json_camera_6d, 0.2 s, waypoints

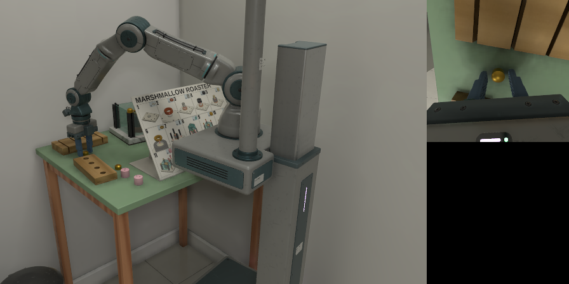R -502 37 1508, -1 93 37, 49 -31 81, 38. Base. Camera 617, 2 -93 -37
{"arm": {"position": [-0.502, 0.037, 1.508], "rotation": [-0.871, -0.192, 0.453, 0.491, -0.314, 0.812], "gripper": 0.038}, "base": [0.000, 0.000, 0.000]}

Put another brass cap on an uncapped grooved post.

{"arm": {"position": [-0.501, 0.037, 1.509], "rotation": [-0.871, -0.193, 0.452, 0.491, -0.314, 0.812], "gripper": 0.000}, "base": [0.000, 0.000, 0.000]}
